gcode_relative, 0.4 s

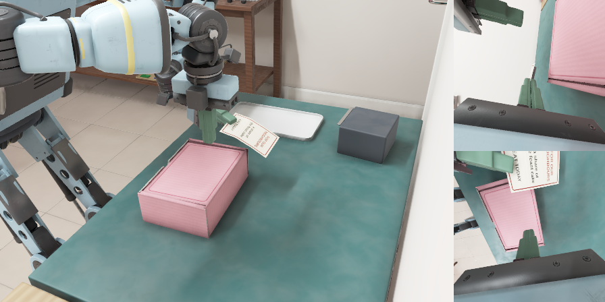R 583 -49 167, -1 0 -100, 100 5 -1, 0. L 566 75 133, 91 -34 -21, -18 11 -98, 0. Base. Camera 942 -665 583, -39 75 -54, 90 43 -5

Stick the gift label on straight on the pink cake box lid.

T2 G91 G1 X-50.3 Y-90.3 Z0.4 A0.0 B0.2 C2.6 S0.1
